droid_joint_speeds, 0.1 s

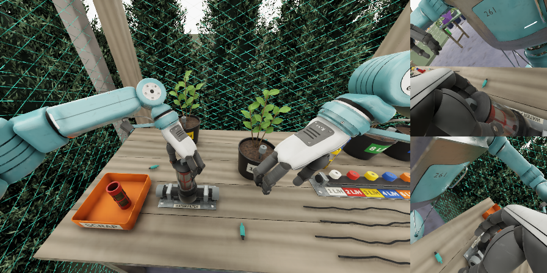R joints 107 67 -67 130 126 -76 -29, 351 -178 234, 0 0 -100, -10 100 0, 58, tips 15 10 125, 21 83 126, 4 83 126. L joints 105 22 -85 83 126 -82 -71, 472 29 156, 0 -1 -100, 66 75 0, 47, tips 25 -16 124, 19 -80 125, 2 -76 125. Torso joints 195. Base. Camera 204 -8 481, 79 -7 -61, -9 -100 0

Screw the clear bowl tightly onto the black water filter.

[0.00, -0.01, 0.00, 0.00, 0.00, 0.00, 0.00, 0.39, 0.000, 0.000, 0.000, 0.000, 0.000, 0.000, 0.000, 0.000, 0.000, 0.00, 0.13, 0.00, 0.14, -0.07, 0.20, 0.29, 0.50, -0.003, 0.010, 0.000, 0.000, 0.000, 0.000, -0.002, -0.013, 0.001, 0.000, 0.000, 0.000, 0.00]
